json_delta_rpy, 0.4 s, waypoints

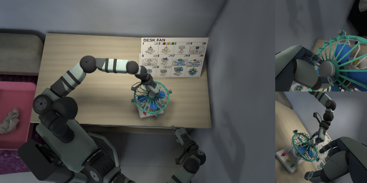R 456 -332 309, 13 36 -92, 34 86 39, 35, tips 13 6 105, 13 72 106, 6 37 62, -8 34 55. L 563 -83 206, 1 1 -100, -34 94 0, 22, tips 13 -15 104, 12 -61 105, 5 -38 53, -8 -36 47. Base. Camera 80 -349 1580, 29 23 -93, 72 -70 5

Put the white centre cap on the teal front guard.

{"right": {"position": {"x": 0.1, "y": -0.1, "z": -0.1}, "rotation": {"roll": -0.4, "pitch": -0.1, "yaw": 0.1}, "thumb": {"thumb_x": 0.0, "thumb_y": -0.1, "thumb_z": 0.0}, "index": {"index_x": 0.1, "index_y": -0.5, "index_z": 0.0}, "middle": {"middle_x": 0.0, "middle_y": -0.6, "middle_z": -0.5}, "ring": {"ring_x": 0.0, "ring_y": 0.0, "ring_z": 0.1}}, "left": {"position": {"x": -0.3, "y": -0.1, "z": 0.3}, "grip": 0.29, "thumb": {"thumb_x": 0.0, "thumb_y": 0.9, "thumb_z": 0.0}, "index": {"index_x": -0.6, "index_y": -0.2, "index_z": 0.1}, "middle": {"middle_x": 0.0, "middle_y": 0.0, "middle_z": -0.1}, "ring": {"ring_x": 0.0, "ring_y": -0.5, "ring_z": -0.5}}, "base": {"forward": 0.2, "left": -0.3, "turn_left": 0.0}}
